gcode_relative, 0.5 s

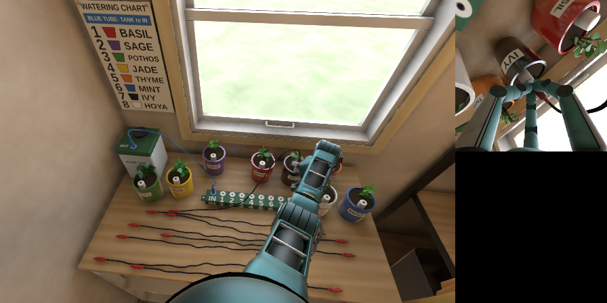R 675 -216 148, 71 13 -69, 64 27 72, 3, tips 0 -7 150, 10 6 151, -10 6 151. Base. Head 6 48. Camera 104 11 838, 66 7 -75, 11 -99 0

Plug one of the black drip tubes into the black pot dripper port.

G91 G1 X-3.3 Y-1.2 Z6.4 A0.2 B-7.1 C0.7 S10.0
M100 (thumb) 0.0 -1.0 0.9
